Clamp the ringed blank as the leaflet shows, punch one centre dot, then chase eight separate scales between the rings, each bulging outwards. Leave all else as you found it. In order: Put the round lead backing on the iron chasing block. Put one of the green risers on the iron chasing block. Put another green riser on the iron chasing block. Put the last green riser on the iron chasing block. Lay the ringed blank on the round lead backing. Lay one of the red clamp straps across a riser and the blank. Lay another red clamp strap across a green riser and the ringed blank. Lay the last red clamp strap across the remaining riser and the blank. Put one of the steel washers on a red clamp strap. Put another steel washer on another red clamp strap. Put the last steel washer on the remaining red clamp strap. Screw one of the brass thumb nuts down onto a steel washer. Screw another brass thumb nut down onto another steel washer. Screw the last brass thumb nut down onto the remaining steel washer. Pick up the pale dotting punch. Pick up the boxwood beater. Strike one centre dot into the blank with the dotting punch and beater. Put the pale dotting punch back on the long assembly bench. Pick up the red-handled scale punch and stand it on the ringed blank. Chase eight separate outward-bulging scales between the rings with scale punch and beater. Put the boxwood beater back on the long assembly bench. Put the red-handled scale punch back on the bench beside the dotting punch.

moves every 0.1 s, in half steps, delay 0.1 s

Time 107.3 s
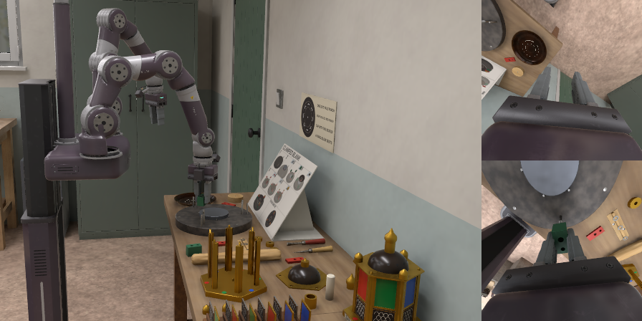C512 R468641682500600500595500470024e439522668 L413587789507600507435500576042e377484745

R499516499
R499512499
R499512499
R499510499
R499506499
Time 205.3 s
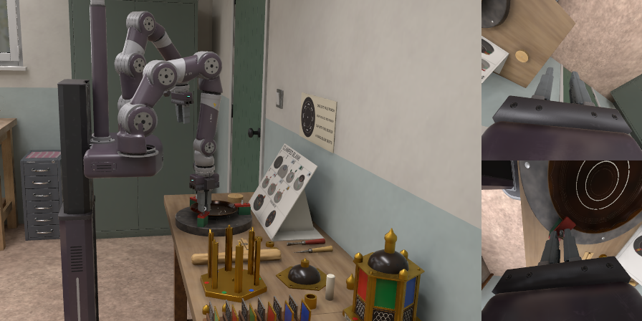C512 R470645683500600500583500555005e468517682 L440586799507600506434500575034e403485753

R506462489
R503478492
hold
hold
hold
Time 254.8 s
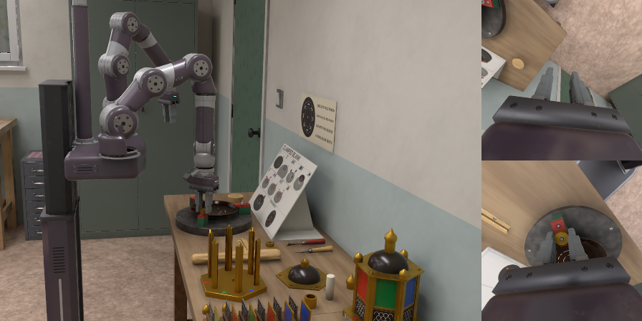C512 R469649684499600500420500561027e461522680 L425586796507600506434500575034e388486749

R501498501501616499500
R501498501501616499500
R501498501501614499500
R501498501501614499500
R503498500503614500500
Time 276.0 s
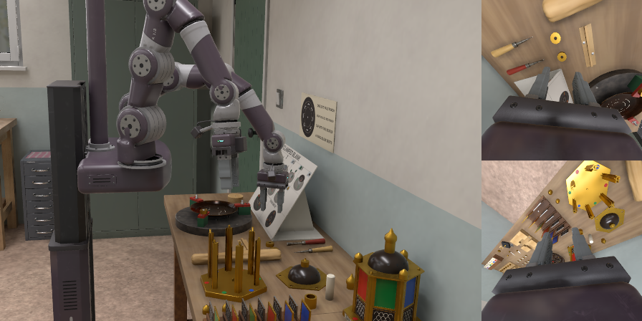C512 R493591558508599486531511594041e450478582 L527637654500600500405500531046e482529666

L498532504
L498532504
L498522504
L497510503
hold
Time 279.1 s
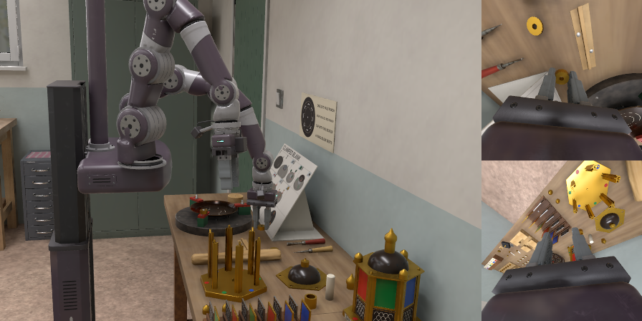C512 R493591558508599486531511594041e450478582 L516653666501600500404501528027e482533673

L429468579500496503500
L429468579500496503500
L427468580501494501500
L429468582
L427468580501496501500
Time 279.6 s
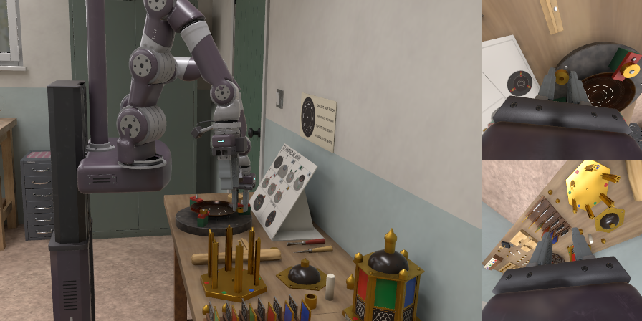C512 R494591558508599486531511594041e450478582 L497644687501600500403501524027e473520688

L429468579500496503500
L430468580501494501500
L429468579501494501500
L427468580501496501500
L427466580501496501500
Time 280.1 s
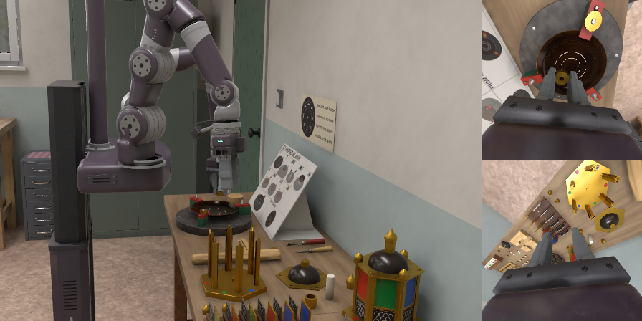C512 R494591558508599486531511594041e450478582 L479636708501600499402501520027e461510704

L427466580501496501500
L430468577501496501500
L434470573501496501500
L448476558501496501500
L462484539
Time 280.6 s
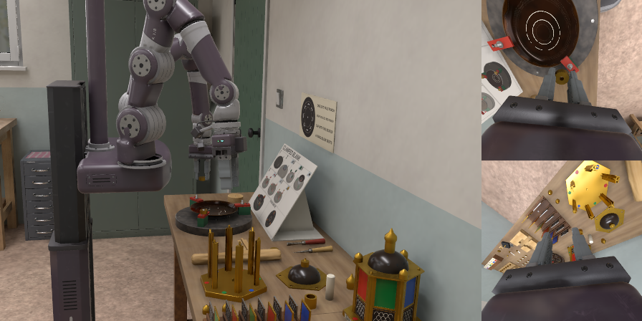C512 R493591559508599486531511594041e450478582 L462628728501600499401501517027e446503715

L481492521
hold
hold
hold
hold
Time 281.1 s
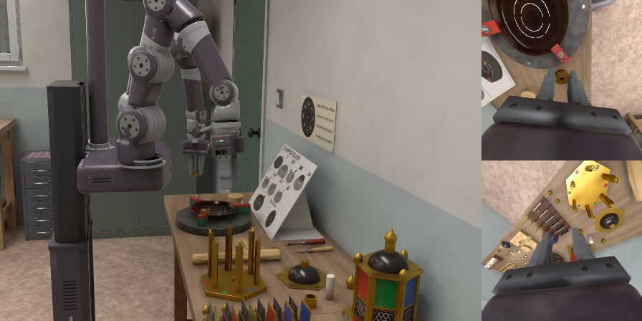C512 R493591559508599486531511594041e450478582 L459626732500600500401500516027e444503716

hold
L500498500
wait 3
R499504499 L499504499
R499516499e500518500 L499516499e501518499
R499532499e497534500 L499530499e500534497
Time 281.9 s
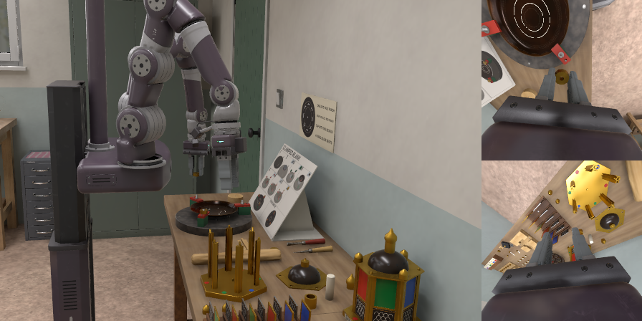C512 R493593558508599486531511594041e451479582 L459628732500600500401500516027e444505717

R499538499e496542501 L499536499e499540496
R500530500e496534501 L500530500e499534499
R499518501e499520501 L499518501e500520500
R497504500
hold
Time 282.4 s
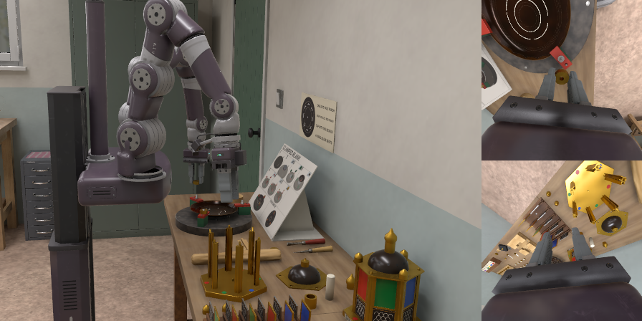C512 R493599559508599485531511594041e450486582 L459635732500600500401500516027e444511716

hold
hold
L502516487
L503534477
L502536482500498500500
L500530489
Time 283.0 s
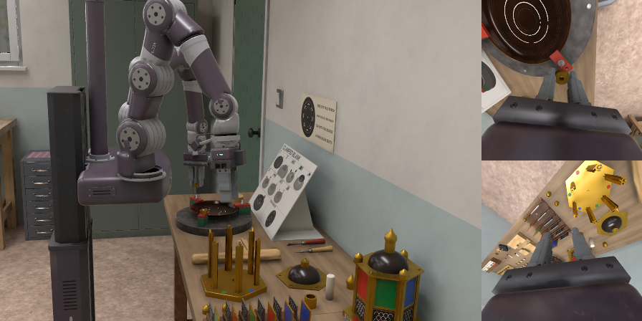C512 R493599558508599486531511594041e450486582 L459640729500600500401500516027e448516718

L499524493500500500500
L499518499
R499500499 L497516500
L497514500
L499514499
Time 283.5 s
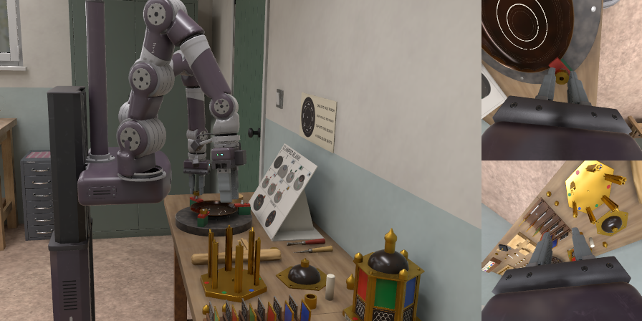C512 R493599558508599486531511594041e450486582 L459646728500600500401500516027e450520720

L499512499
L500506500
hold
hold
hold
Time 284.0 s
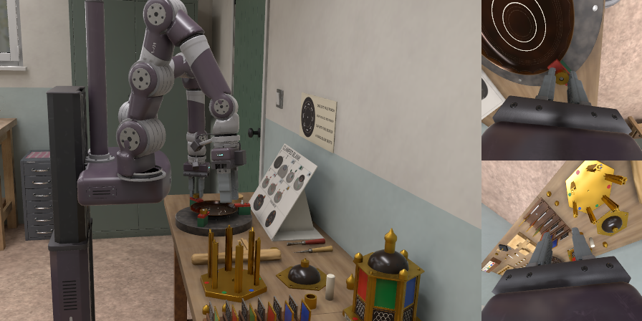C512 R493599558508599486531511594041e451486582 L459647728500600500401500516026e451522720

L500502500500548500500e497502497
Re496502501 L499502499500596500500e490506490
L499502499500616500500e490504490
Re499500501 L499502499500618500500e494506494
L499502499500618500500
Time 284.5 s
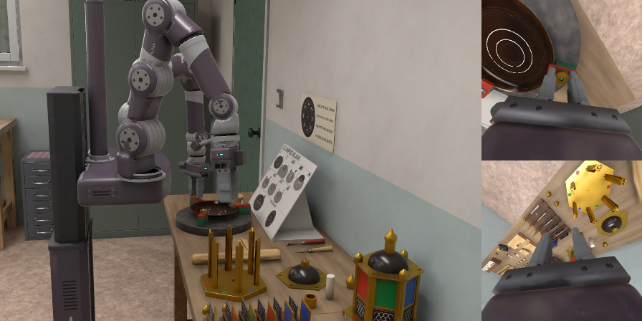C512 R493599559508599485531511594041e450487582 L459647729500600500441500581026e449522719

L500502497500616500500
Re500498500 L500502497500616500500e501504499
L500502497500618500500
L497502497501618501500
L497502497501618501500e504500502
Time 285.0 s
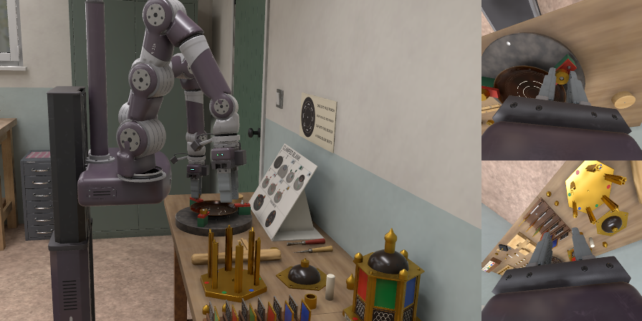C512 R493599559508599485531511594041e450487582 L459648729500600500543500590025e449522719

L497502497500618500500e503500503
L497502497499618501500
L497502497499618501500e501502501
L497502497500618500500
L497502497500618500500
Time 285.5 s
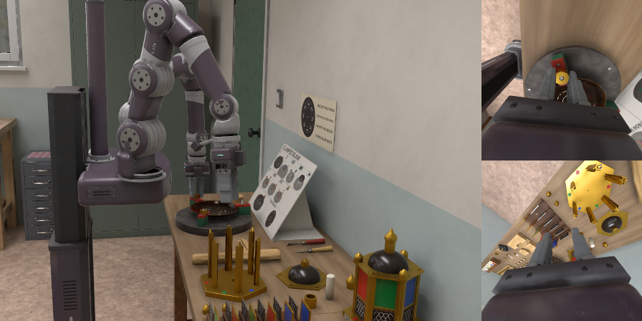C512 R493599558508599486531511594041e450487582 L459648729500600500600500504025e449522719

Re500498500 L497502497499608501510e501502501
L497502497499566501500
L496500498500516500500
L499498499501458499500
L499498499500410500500e503498500
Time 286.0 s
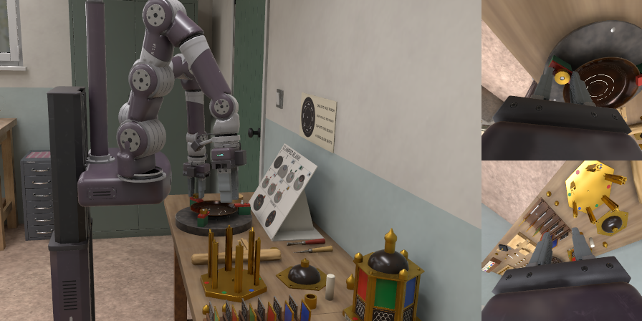C512 R493599558508599486531511594041e450487582 L459648729500600500594500467035e449522720

L499500499500388500500
Re500498500 L499498499500384500500e500500497
L499498499500384500500
Re501498499 L499498499500382500500e500500497
L499500499500382500500
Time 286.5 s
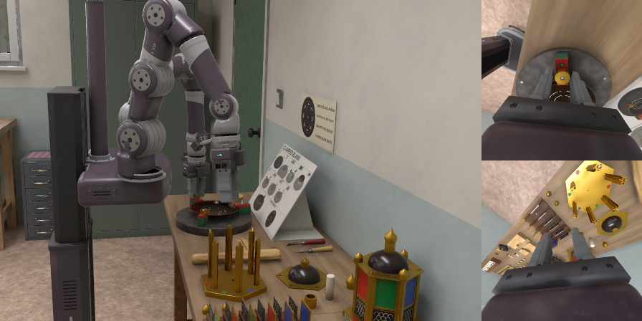C512 R493599558508599486531511594041e450487582 L459648729500600500574500567035e450522720

Re500498500 L500498500500386500500e499502496
L500498500500384500500
Re500498500 L500498500500382500500e496502496
L499500499500384500500
L497500500500384500500
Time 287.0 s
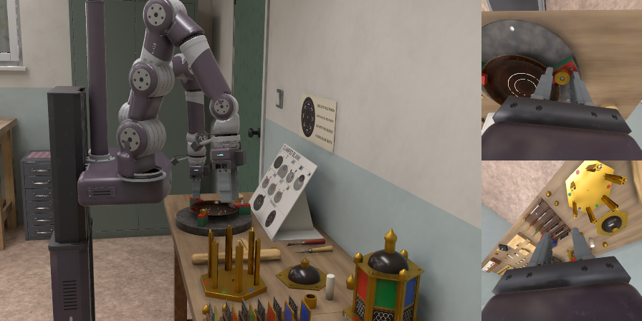C512 R493599558508599485531511594041e450487582 L459648729500600500476500597035e449523719

L497498500500384500500
L500498500500384500500
L499498499500384500500
L499498499500384500500
L499500499501384499500
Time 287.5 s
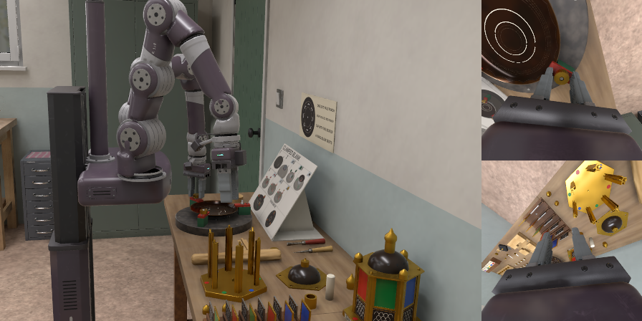C512 R493599558508599486531511594041e450487582 L459648729499600500403499525035e448523718

L499500499501382499500
L500498500499384499500
L500498500499384499500
L497500500500384500500
L497500500500384500500
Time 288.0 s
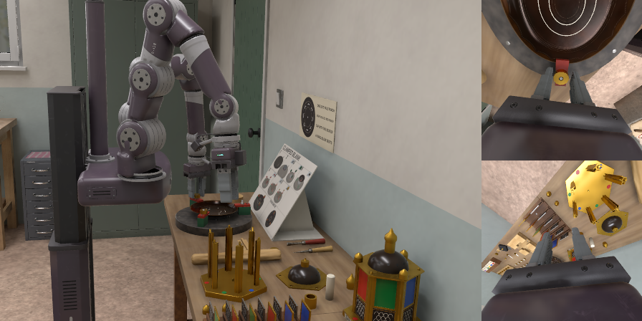C512 R493599558508599486531511594041e450487582 L459648729500600499433499425035e448523718

L499498499501384499500
L499498499501386499500
L499498499500384500500e500498500
L500500500500392500465
L500498500500434500500
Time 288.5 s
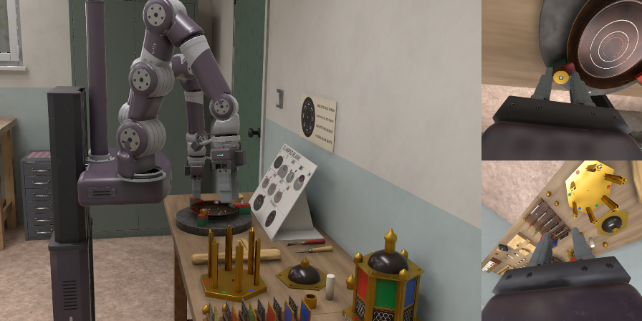C512 R493599558508599486531511594041e450487582 L459648729500600500533500406027e448523718

L497498497500486500500
L497498497500544500500
L497498497499590501500
Re500498500 L497498497499612501500e496502496
L497498497500616500500
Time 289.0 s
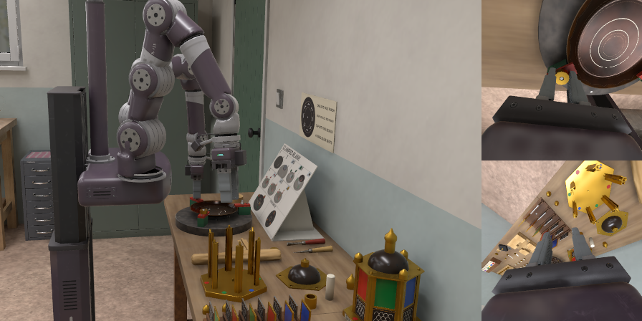C512 R494599559508599485531511594041e450487582 L459648729500600500488500401025e448523718

L497498497500616500500
L497498497499616501500
L497498497500618500500
L497498497500616500500
L497498497501616501500
